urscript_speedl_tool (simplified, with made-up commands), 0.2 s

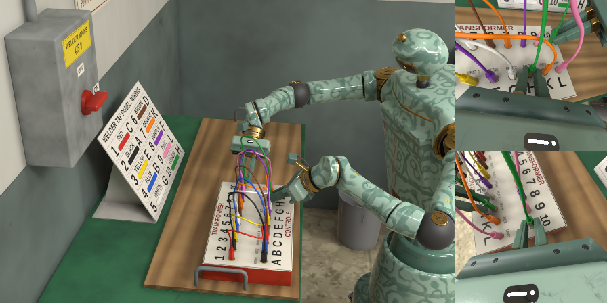R 60 902 1488, -19 70 -69, -97 0 26, 14. L 139 902 1391, -70 62 36, 46 -1 89, 14. Base. Camera 993, 0 48 88, 100 -1 0

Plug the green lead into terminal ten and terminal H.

right: speedl(in_tool([0.000, 0.000, 0.000, 0.00, 0.00, 0.00]), a=5)
right: rq_move(255)
left: speedl(in_tool([0.000, 0.000, 0.000, 0.00, 0.00, -0.02]), a=5)
left: rq_move(255)
set_base([0.000, 0.000, 0.00])
